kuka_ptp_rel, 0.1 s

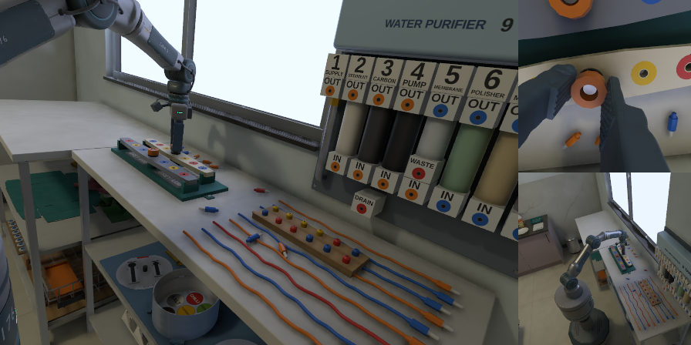R joints -43 52 62 1 66 51, 548 480 912, -1 0 -100, 14 99 0, 30. Torso joints 134. Base. Camera 292 -493 1197, 50 80 -33, 87 -48 15

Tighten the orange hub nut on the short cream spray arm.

PTP_REL {A1 0.19, A2 0.03, A3 -0.07, A4 -0.08, A5 0.05, A6 10.92}
GRIP(20.3)
